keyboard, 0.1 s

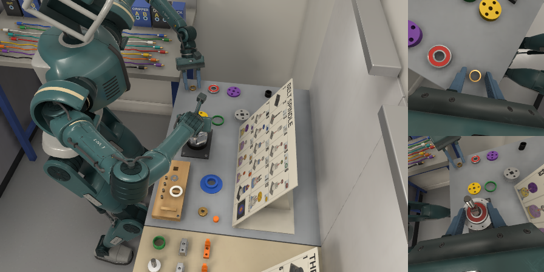R -12 987 913, 9 71 70, 99 0 -12, 48. L -34 1086 1209, 11 87 -49, -97 0 -22, 42. Base. Camera 1103, 1 76 65, 100 -1 0

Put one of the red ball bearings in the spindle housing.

R> f1 z11 L> f1 x27
